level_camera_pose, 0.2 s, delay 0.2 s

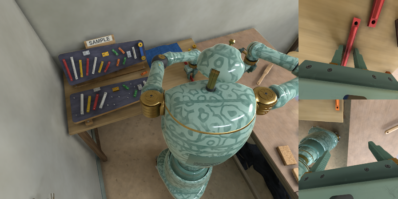R 527 945 773, -1 100 1, 83 0 56, 110. L 251 1106 906, 0 100 -1, 94 0 34, 30. Base. Camera 1120, -4 84 54, 100 5 0
R632736443499600501583500556110 L563776476500600499594500534030 B500500500

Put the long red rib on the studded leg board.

L563776476500600499594500534000
